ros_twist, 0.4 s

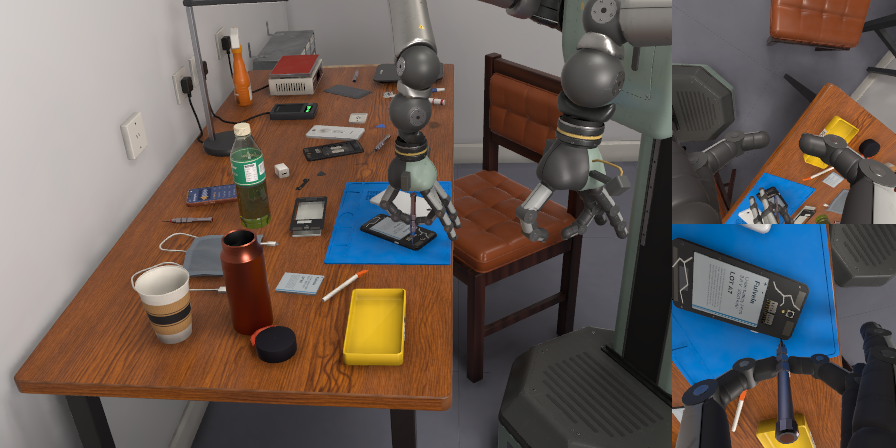R 498 -92 61, 0 0 -100, -74 67 0, 5, tips 0 -13 129, 23 81 144, 0 10 130, -23 81 144. L 473 288 217, 18 1 -98, 98 -2 18, 26, tips 0 23 129, 23 -102 129, 0 -21 131, -23 -102 129. Base. Camera 1066 996 770, -30 -81 -49, -92 39 -8

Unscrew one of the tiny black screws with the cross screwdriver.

right_twist: {linear: {x: -0.004, y: -0.006, z: 0.001}, angular: {x: 0.01, y: 0.01, z: 2.20}}
right_gripper: {position: 0.000}
right_thumb: {thumb_x: 0.000, thumb_y: 0.000, thumb_z: 0.000}
right_index: {index_x: 0.000, index_y: 0.000, index_z: 0.000}
right_middle: {middle_x: 0.000, middle_y: 0.000, middle_z: 0.000}
right_ring: {ring_x: 0.000, ring_y: 0.000, ring_z: 0.000}
left_twist: {linear: {x: 0.000, y: 0.000, z: 0.000}, angular: {x: 0.00, y: 0.00, z: 0.00}}
left_gripper: {position: 0.027}
left_thumb: {thumb_x: 0.000, thumb_y: 0.000, thumb_z: 0.000}
left_index: {index_x: 0.000, index_y: 0.000, index_z: 0.000}
left_middle: {middle_x: 0.000, middle_y: 0.000, middle_z: 0.000}
left_ring: {ring_x: 0.000, ring_y: 0.000, ring_z: 0.000}
cmd_vel: {linear: {x: 0.000, y: 0.000}, angular: {z: 0.000}}
